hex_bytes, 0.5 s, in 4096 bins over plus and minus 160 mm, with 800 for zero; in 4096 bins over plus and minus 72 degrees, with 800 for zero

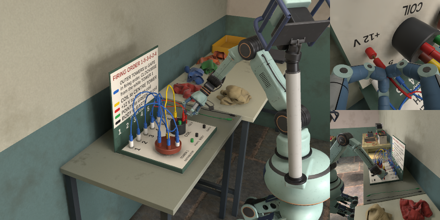R 121 966 1790, -63 72 -29, -63 -69 -34, 1, tips 0 -6 130, 9 3 133, -9 3 134. Base. Camera 1048, 0 47 89, 100 0 0

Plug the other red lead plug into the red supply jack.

80778F86E800800800FFF8008008007F27F67F980E7F57F7800800800
